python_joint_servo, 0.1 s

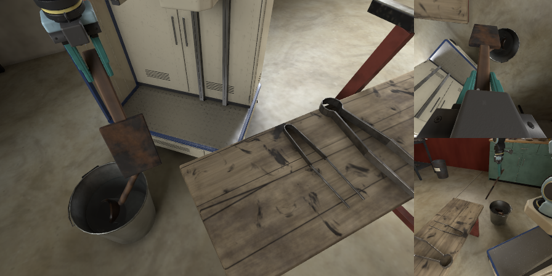R joints 92 26 2 109 -10 51 -39, 131 -596 803, -11 11 -99, -70 -71 0, 32. Torso joints 508. Camera 512 -897 1090, -25 56 -79, 94 35 -5
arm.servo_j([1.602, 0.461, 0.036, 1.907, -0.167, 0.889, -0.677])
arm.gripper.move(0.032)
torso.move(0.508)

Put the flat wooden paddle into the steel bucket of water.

arm.servo_j([1.659, 0.530, 0.002, 1.883, -0.195, 0.848, -0.739])
arm.gripper.move(0.000)
